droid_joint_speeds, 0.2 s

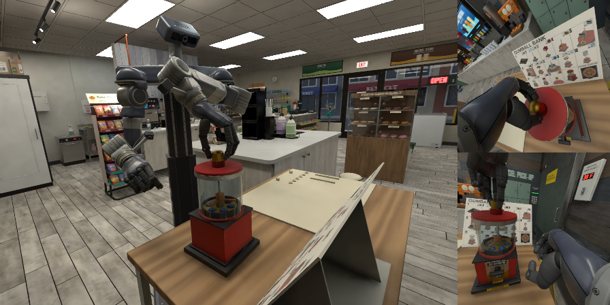R joints 56 9 -49 105 44 -52 -3, 536 -149 1086, 35 55 -76, 92 -6 38, 8, tips 17 31 106, 18 64 108, 7 43 74, -10 40 66, -21 39 59. L joints -13 85 -68 43 33 -109 98, 616 -4 1189, 0 -1 -100, -58 -81 1, 31, tips 15 -23 125, 24 -69 125, 6 -69 125, -10 -41 64, -22 -40 58. Torso joints 747. Base. Camera 1130 -170 1314, -91 35 -22, 37 93 -4

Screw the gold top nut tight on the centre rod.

[0.00, 0.00, 0.00, 0.00, 0.00, 0.00, 0.00, 0.92, 0.000, 0.000, 0.000, 0.000, 0.000, 0.000, 0.000, 0.000, 0.000, 0.000, 0.000, 0.000, 0.000, 0.000, 0.000, -0.51, 0.17, 0.13, -1.05, -0.09, -0.17, 0.54, 0.69, 0.000, 0.000, 0.000, 0.000, 0.000, 0.000, 0.000, 0.000, 0.000, 0.000, 0.000, 0.005, 0.000, 0.000, 0.000, 0.000, 0.000, 0.000, 0.00]
